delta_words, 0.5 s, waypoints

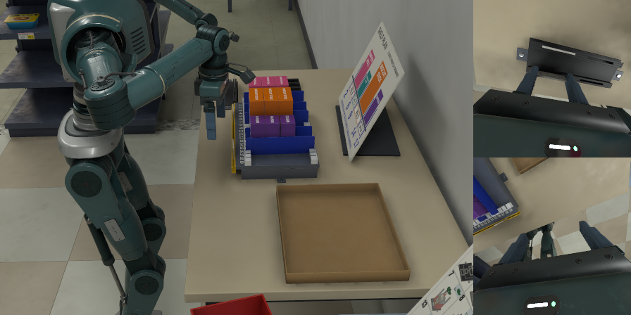R -66 695 1330, 0 100 0, -17 0 -99, 102. L -77 907 2074, 21 98 0, 0 0 -100, 54. Base. Camera 1797, -1 51 86, 100 3 0

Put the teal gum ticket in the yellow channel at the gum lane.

L left 1 up 23 near 1 close 3 B500500500
